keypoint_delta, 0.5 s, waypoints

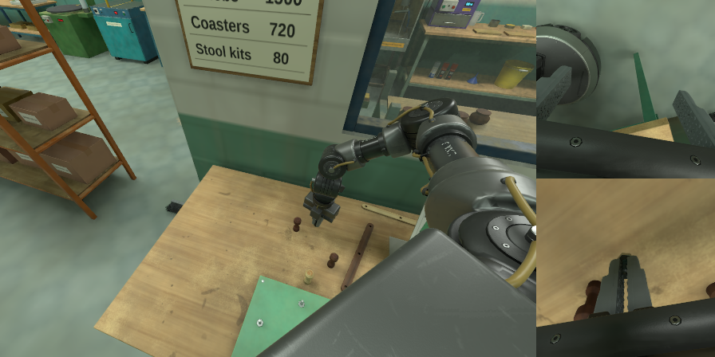R 178 718 464, 0 100 0, 78 0 -62, 6. L -530 604 -78, 0 100 0, -63 0 78, 110. Base. Camera 767, 0 72 69, 100 0 0

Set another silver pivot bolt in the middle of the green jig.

R425461429505500499492500502 L500500500 B500500500
